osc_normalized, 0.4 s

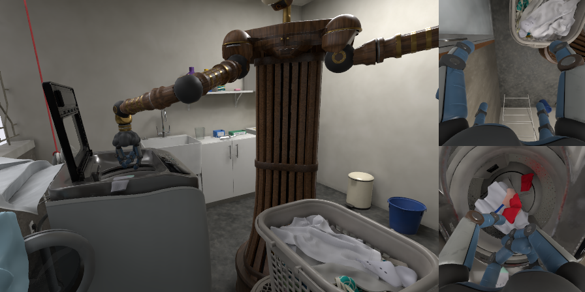R 435 -714 996, 0 0 -100, 1 100 0, 44, tips 0 -32 178, -16 0 150, 0 32 180, 25 0 113. L 590 523 1310, 0 0 -100, 0 -100 0, 195, tips 0 110 179, 110 0 179, 0 -110 179, -110 0 179. Camera 1308 103 1328, -91 -35 -22, -35 94 -4

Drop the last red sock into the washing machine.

[0.000, 0.000, 0.034, 0.000, 0.000, 0.000, 0.54, 0.000, 0.010, -0.006, 0.000, 0.000, 0.000, 0.000, 0.000, 0.000, 0.000, 0.000, 0.000, 0.000, 0.000, 0.000, 0.000, 0.000, 0.000, -1.00, 0.000, 0.000, 0.000, 0.000, 0.000, 0.000, 0.000, 0.000, 0.000, 0.000, 0.000, 0.000]
